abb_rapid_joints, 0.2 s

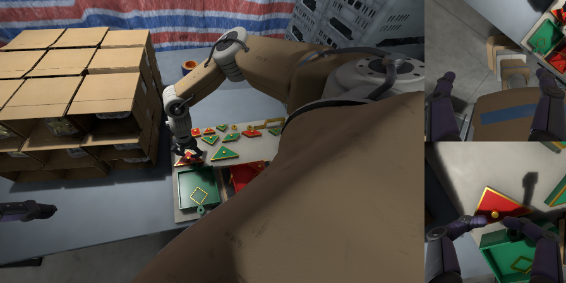R joints 76 26 -117 83 -55 -9 -65, 377 -250 63, 1 0 -100, -85 -52 -1, 22, tips 0 -19 130, 0 19 130. L joints 134 18 -84 120 -84 45 -72, 254 128 481, 0 0 -100, 0 -100 0, 126, tips 0 75 146, 0 -74 147. Torso joints 600. Base. Head -48 56. Camera 64 -54 708, 37 -42 -83, -74 -67 0
T_ROB_R: MoveAbsJ [76.1,26.1,-117.0,82.6,-55.3,-9.2,-64.8], vmax, fine, tool0;
T_ROB_R: g_MoveTo 21.6;
T_ROB_R: Set_thumb [0.0,-19.4,129.5];
T_ROB_R: Set_index [0.0,18.8,130.4];
T_ROB_L: MoveAbsJ [133.6,17.8,-83.5,120.4,-83.6,45.1,-72.3], vmax, fine, tool0;
T_ROB_L: g_MoveTo 126.1;
T_ROB_L: Set_thumb [0.0,74.6,146.0];
T_ROB_L: Set_index [0.0,-74.0,146.6];
Set_torso [600.4];
Set_base [0.0,0.0,0.0];
Set_head [-48.1,56.0];

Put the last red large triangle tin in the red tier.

T_ROB_R: MoveAbsJ [74.8,25.5,-117.3,80.8,-54.2,-9.2,-65.7], vmax, fine, tool0;
T_ROB_R: Set_index [0.0,19.6,130.4];
